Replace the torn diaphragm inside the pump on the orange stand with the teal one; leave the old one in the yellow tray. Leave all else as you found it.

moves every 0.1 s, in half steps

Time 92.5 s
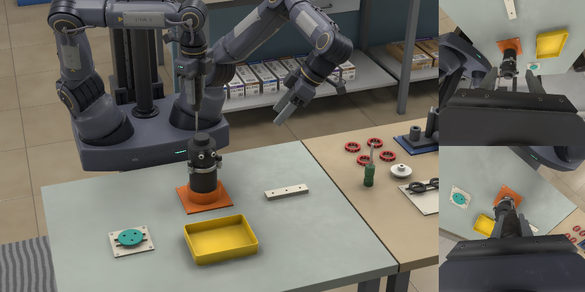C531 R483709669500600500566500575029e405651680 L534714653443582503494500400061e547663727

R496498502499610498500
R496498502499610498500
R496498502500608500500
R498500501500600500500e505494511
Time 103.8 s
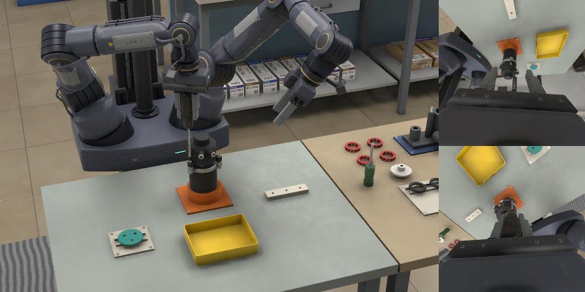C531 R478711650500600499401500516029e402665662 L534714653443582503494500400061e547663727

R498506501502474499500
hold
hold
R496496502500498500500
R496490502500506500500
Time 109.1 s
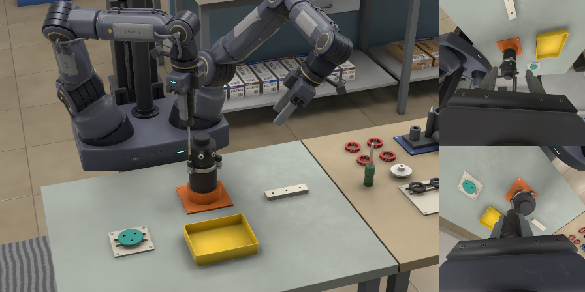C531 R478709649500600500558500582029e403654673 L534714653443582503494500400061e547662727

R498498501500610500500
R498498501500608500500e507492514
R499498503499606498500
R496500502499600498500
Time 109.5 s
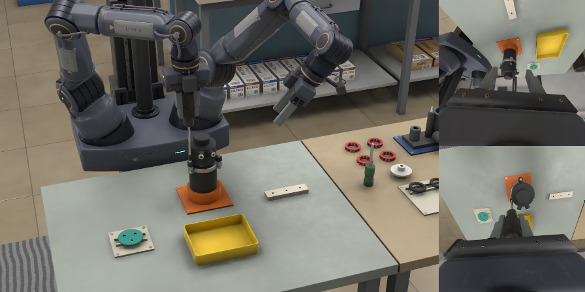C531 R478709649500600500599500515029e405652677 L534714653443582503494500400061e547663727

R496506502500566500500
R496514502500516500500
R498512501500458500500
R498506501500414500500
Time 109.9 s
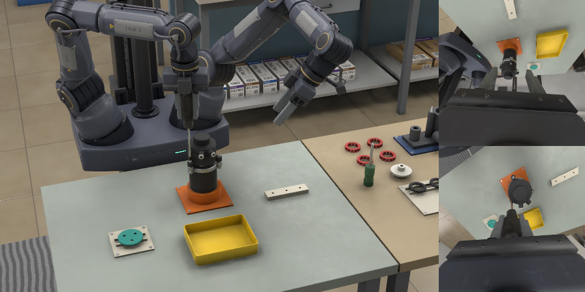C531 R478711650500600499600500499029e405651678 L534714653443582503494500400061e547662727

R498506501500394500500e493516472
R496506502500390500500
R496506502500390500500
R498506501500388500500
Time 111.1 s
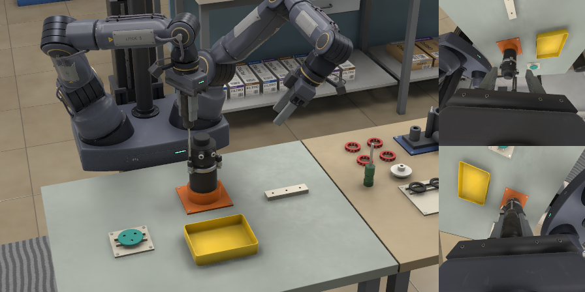C531 R478711650500600499426500567029e402662664 L534714653443582503494500400061e547662727

R498506501502390499500
R498506501502396499500
R496506502500434500500
hold
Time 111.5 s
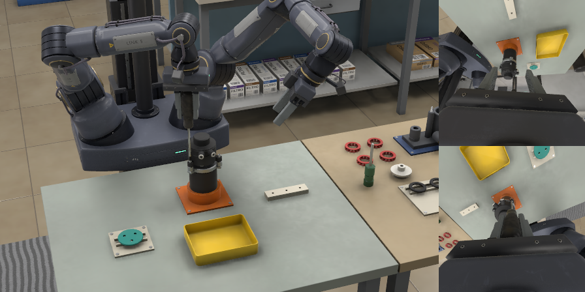C531 R478711649500600500400500506029e402665661 L534714653443582503494500400061e547662727

hold
hold
R498498501
R498490501500506500500
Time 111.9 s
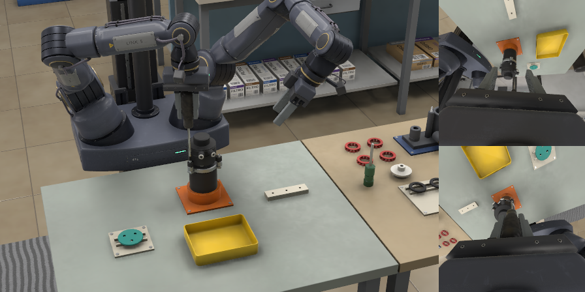C531 R478711649500600500400500505029e402665661 L534714653443582503494500400061e547662727

R496488502500542500500e503494505
R496492502500584500500e500488513
R496496502500604500500e501482520
R499496503499606498500
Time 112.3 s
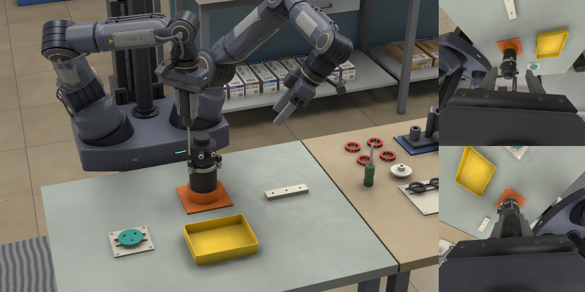C531 R478709649500600500416500554029e402663664 L534714653443582503494500400061e547663727

R499498503499608498500
R496498502500608500500
R496498502500610500500e503486516
R498498501500608500500
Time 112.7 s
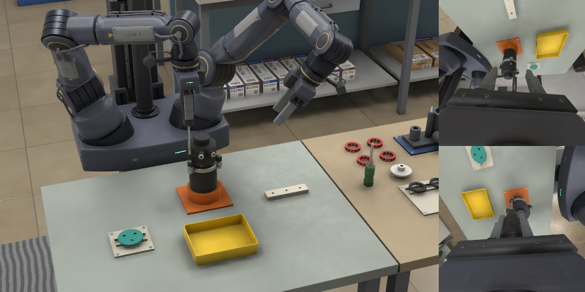C531 R478709650500600500491500600029e402658669 L534714653443582503494500400061e547662727

R498500501502610499500
R498498501500606500500
R496498502500606500500
R496498502499608498500
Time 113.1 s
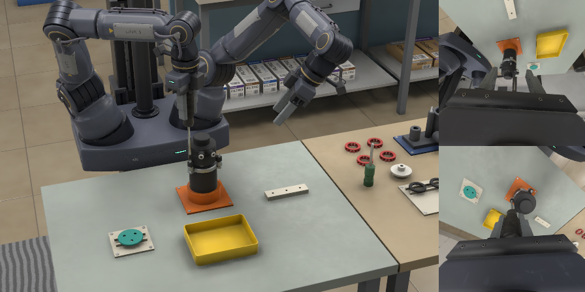C531 R478709649500600500566500575029e403655673 L534714653443582503494500400061e547662727

R496498502499608498500e505490515
R499498503500608500500
R498498501500608500500
R496498502500598500500
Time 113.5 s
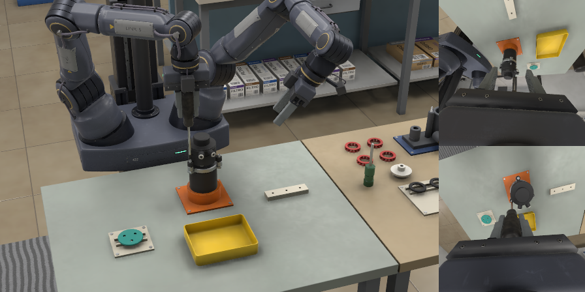C531 R478709649500600500600500504029e405652678 L534714653443582503494500400061e547663727

R496506502500562500500
R498514501500514500500
R498512501500458500500
R496506502500414500500
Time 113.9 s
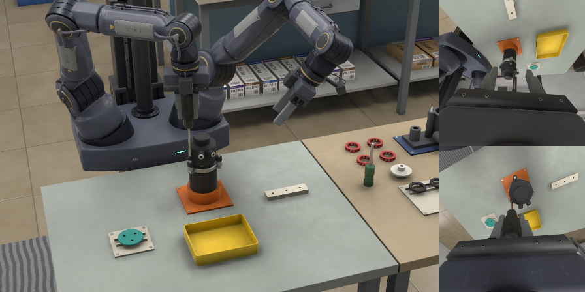C531 R478711649500600500600500508029e405652678 L534714653443582503494500400061e547663727

R496506502500394500500e491514473
R496506502500392500500
R498506501500392500500
R498506501500388500500
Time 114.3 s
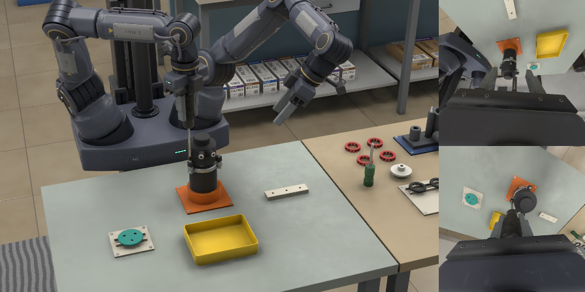C531 R478711649500600500571500570029e403654674 L534714653443582503494500400061e547662727

R498506501500390500500
R496506502500388500500e493522472
R496506502500388500500
R498506501500388500500
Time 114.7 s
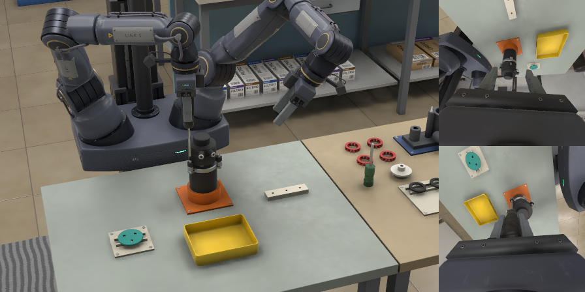C531 R478711650500600500488500599029e402658669 L534714653443582503494500400061e547663727

R498506501500388500500
R498506501500388500500
R496506502500388500500e497526470
R496506502502390499500
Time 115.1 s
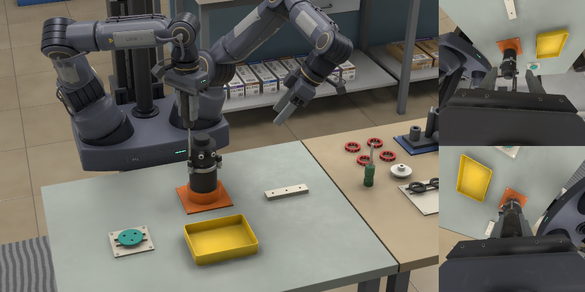C531 R478711650500600499420500560029e402662664 L534714653443582503494500400061e547662727

R496506500502392499500
R498504501500398500500
R498498501500434500500
R496490502500482500500
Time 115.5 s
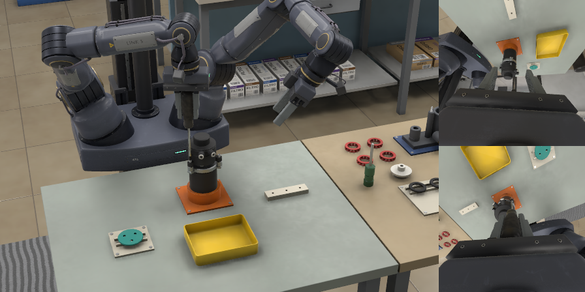C531 R478710649500600500400500506029e402665661 L534714653443582503494500400061e547662727

R496488502500538500500e500496504
R497492504500584500500e502488513
R498498501500606500500e500482518
R498498501499610498500
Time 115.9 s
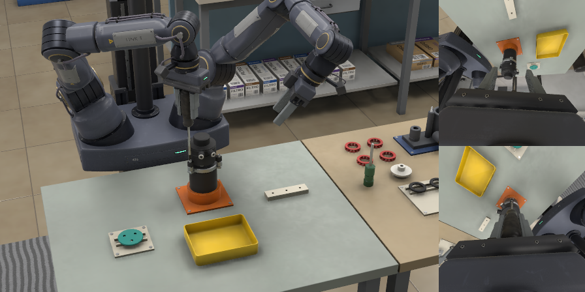C531 R478709649500600500422500562029e402663663 L534713653443582503494500400061e547662727

R499498503500606500500
R496498502500608500500
R496498502500608500500
R496496502499608498500e502488517
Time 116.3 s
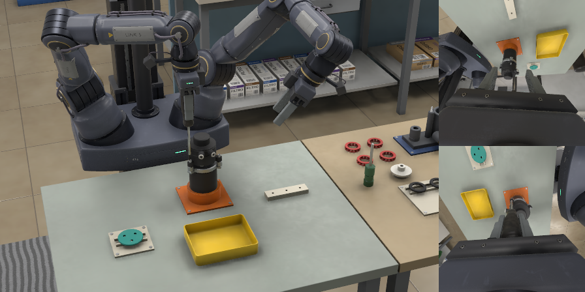C531 R478709649500600500491500600029e402658669 L534714653443582503494500400061e547662727

R498498501500610500500
R498498501500606500500
R498498501500610500500
R497498504499608498500
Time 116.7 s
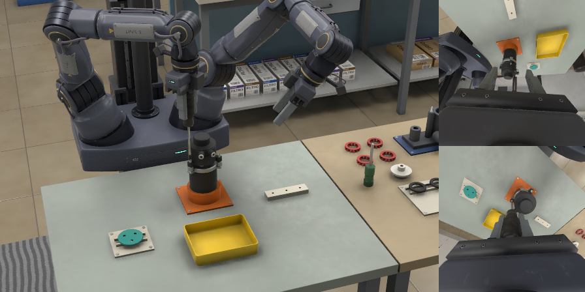C531 R478709649500600500567500575029e403655673 L534714653443582503494500400061e547663727

R497498504499608498500
R496498502500606500500
R498498501500606500500e508492512
R498500501500600500500
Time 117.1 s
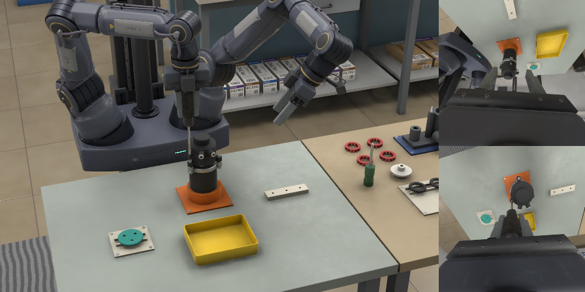C531 R478709649500600500600500506029e405652678 L534714653443582503494500400061e547662727

R496508502500566500500
R496514502499518498500
R498510501499458498500
R498506501500414500500
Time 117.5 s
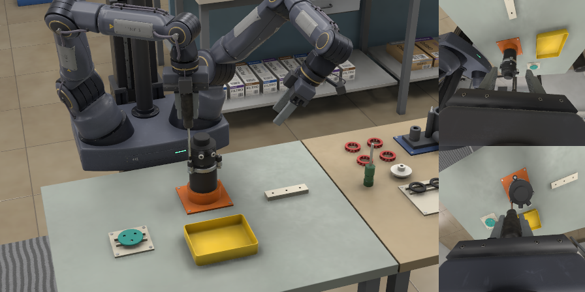C531 R478711650500600499600500507029e405651678 L534714653443582503494500400061e547662727

R498506501501394502500
R498506501500388500500
R496506502500390500500e490520471
R496506502500390500500
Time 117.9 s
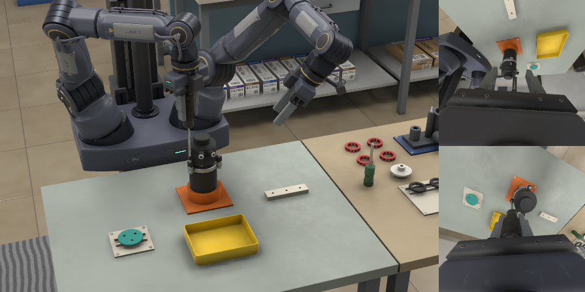C531 R478710650500600499564501577029e403654674 L534714653443582503494500400061e547663727

R497506499502388499500
R498506501500388500500
R498506501500388500500
R498506501500390500500
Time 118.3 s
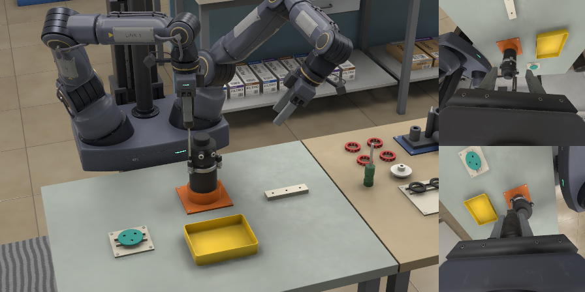C531 R478710649500600500487500599029e402657669 L534714653443582503494500400061e547663727

R498506501500390500500e495524471
R496506502500390500500
R496506502502390499500
R496506502502388499500
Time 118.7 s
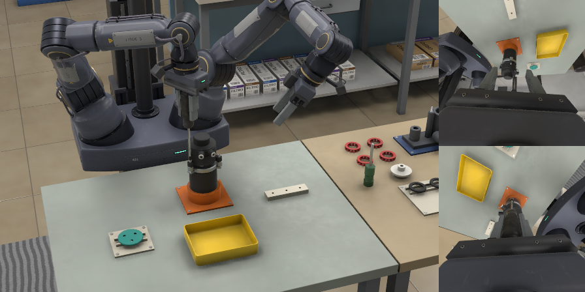C531 R478710649500600500420500560029e402662665 L534714653443582503494500400061e547663727

R498506501500392500500e499526471
R498506501500396500500
R498506501500434500500
hold
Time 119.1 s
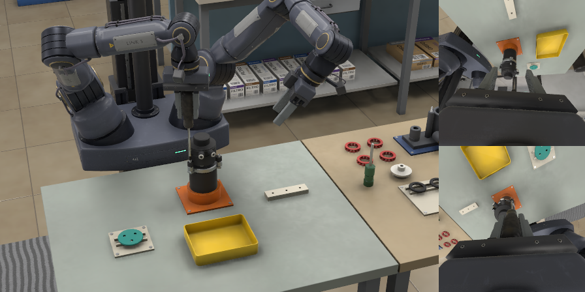C531 R478710649500600500400500507029e402665660 L534714653443582503494500400061e547662727

hold
hold
R496498502
R496490502502506499500
R496488502500542500500
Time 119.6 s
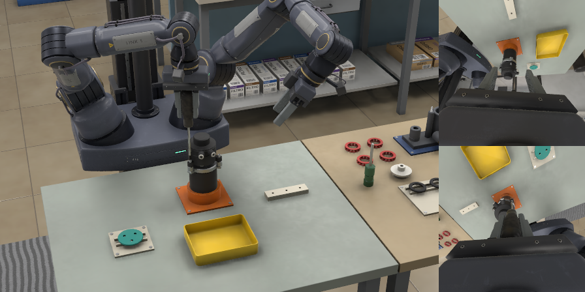C531 R478709649500600500401500511029e402665661 L534714653443582503494500400061e547662727

R498492501500584500500
R498496501500604500500e503484519
R498498501500608500500
R496498502500610500500
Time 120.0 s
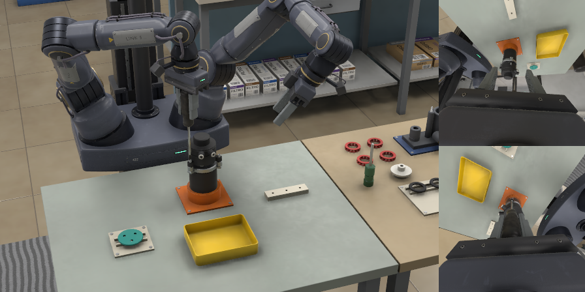C531 R478709649500600500435500576029e402661665 L534714653443582503494500400061e547663727

R497496504500610500500
R497498504500608500500e502484517
R498498501500608500500
R498500501500608500500
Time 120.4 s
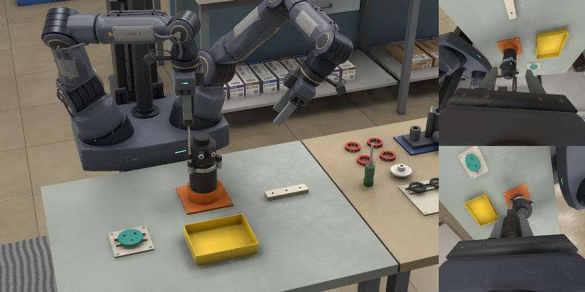C531 R478709649500600500512500599029e403657669 L534714653443582503494500400061e547662727

R498498501500608500500
R496498502500608500500
R496498502499610498500e503490516
R496498502498608501500
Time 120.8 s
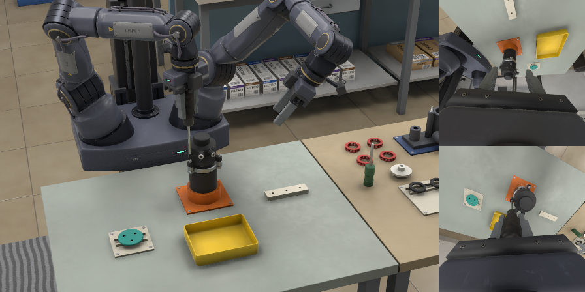C531 R478709649500600500580500560029e403654674 L534714653443582503494500400061e547662727

R498498501500610500500
R499498503499606498500
R497500504499600498500
R496506502500564500500
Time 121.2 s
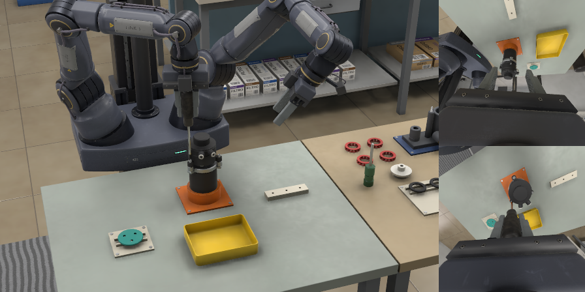C531 R478709650500600500599500490029e405651679 L534714653443582503494500400061e547663727

R498514501500514500500
R498512501500460500500
R496504502500416500500e493514477
R496504502500394500500
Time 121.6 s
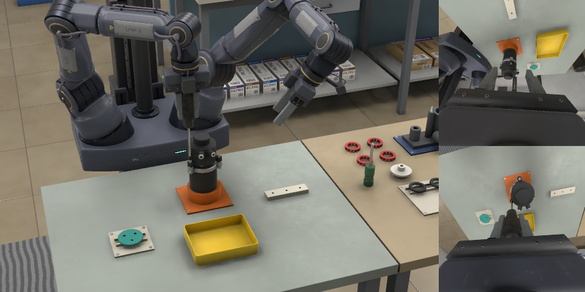C531 R478710650500600499596500526029e404652677 L534714653443582503494500400061e547663727

R498506501500390500500
R498506501500388500500
R498506501500392500500
R498506501500390500500
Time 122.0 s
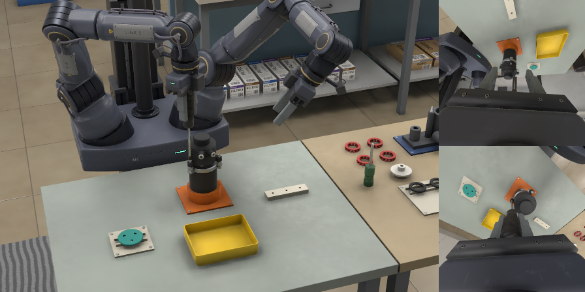C531 R478710650500600500547500588029e403655673 L534714653443582503494500400061e547663727

R498506501500390500500e494520470
R496506502500390500500
R496506502502388499500
R498506501500388500500
